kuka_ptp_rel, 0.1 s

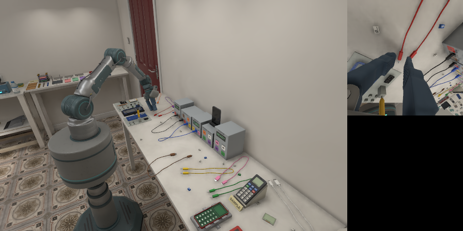R joints -33 55 82 -27 55 -154, 590 258 55, 8 -39 -92, 41 -83 38, 24. Torso joints 224. Base. Camera 33 -1132 776, 41 78 -47, 87 -49 -5

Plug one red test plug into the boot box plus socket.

PTP_REL {A1 0.00, A2 0.05, A3 0.00, A4 -0.02, A5 -0.05, A6 0.04}
